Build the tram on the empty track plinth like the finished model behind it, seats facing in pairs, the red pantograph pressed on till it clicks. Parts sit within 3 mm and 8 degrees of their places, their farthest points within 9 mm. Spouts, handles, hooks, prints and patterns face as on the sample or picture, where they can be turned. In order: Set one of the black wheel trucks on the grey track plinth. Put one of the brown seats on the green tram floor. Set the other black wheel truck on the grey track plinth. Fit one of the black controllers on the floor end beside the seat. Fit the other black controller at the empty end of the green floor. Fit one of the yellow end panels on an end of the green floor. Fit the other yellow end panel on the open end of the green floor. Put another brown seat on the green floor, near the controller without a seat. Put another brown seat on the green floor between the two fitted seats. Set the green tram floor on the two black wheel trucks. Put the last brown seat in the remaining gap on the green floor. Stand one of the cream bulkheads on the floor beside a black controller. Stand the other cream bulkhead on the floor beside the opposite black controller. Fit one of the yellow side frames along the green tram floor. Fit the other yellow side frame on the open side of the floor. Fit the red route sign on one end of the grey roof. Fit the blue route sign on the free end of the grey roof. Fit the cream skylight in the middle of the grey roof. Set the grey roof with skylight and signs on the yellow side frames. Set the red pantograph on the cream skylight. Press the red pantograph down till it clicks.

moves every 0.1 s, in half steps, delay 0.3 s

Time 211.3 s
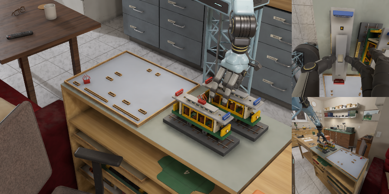C534 R587722601496600502430498429023t500476675i530594676m500522677r470594676e596596701

R500512502
R500516500
hold
hold
R500508502
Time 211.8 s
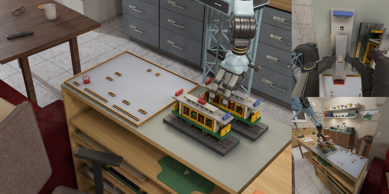C534 R587723601496600501430498429023t500476675i530594676m500522677r470594676e596597700

R500502502
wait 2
Rt500517494m500473489
R498502502t500506498m500490497
Rt500499500m500500501
Rm500501500
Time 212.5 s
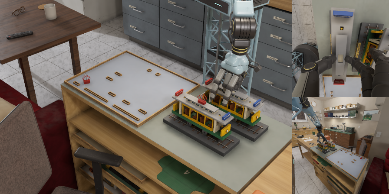C534 R587723601496600501430498429023t500476675i530594676m500523677r470594676e596597700

R500502502
Rt500499500
R500496502t500497500i500504498m500502500r500504498
R498490500t500492500i500512494m500507500r500512494
R498472500t500488500i500516492m500512500r500516492
R498450500i500520488r500520488
R496420502m500505500
R490400506i500512491r500512491
R474392514i500508494r500508494
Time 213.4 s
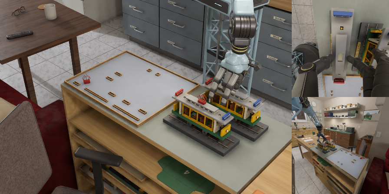C534 R587722601496600502430498429036t500469675i530602672m500529678r470602672e596596701

R454400524500498500500i500506495
R430418533500494500500r500502498
R414436539502490500500
R402456545502486498500
R397472547500482498500r500501499
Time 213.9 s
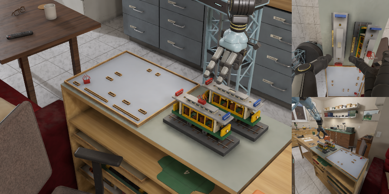C534 R582698604496600501430498428051t500461675i530623658m500536678r470624658e594584709

R393488549500478500500
R393498551500478500500
R393506549500478500500
R393510551500478500500
R393514551500478500500
